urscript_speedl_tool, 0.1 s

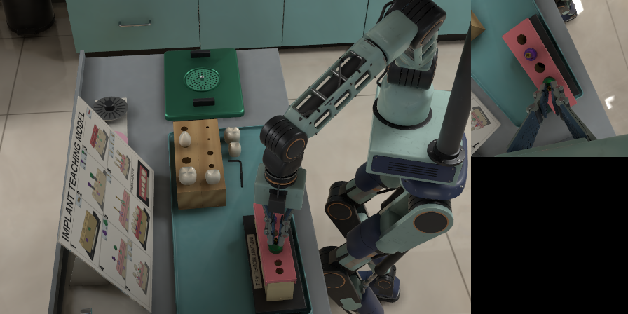R 84 1182 942, -1 100 -1, 98 1 -18, 8. Camera 1318, 0 71 71, 100 0 0

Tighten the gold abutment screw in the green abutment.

speedl(in_tool([0.000, 0.000, 0.000, -0.01, 0.02, 0.03]), a=5)
rq_move(255)
